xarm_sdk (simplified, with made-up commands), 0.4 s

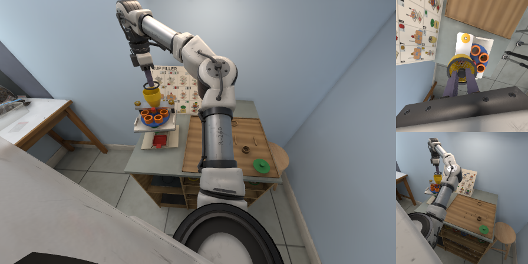R 657 450 1118, 0 -1 -100, -63 -77 0, 18. Base. Camera 242 33 1401, 61 28 -74, 41 -91 0
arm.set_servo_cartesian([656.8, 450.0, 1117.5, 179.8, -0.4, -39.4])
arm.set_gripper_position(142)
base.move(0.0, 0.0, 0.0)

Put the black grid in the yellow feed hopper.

arm.set_servo_cartesian([652.5, 458.0, 1103.5, 179.9, -0.3, -39.4])
arm.set_gripper_position(83)
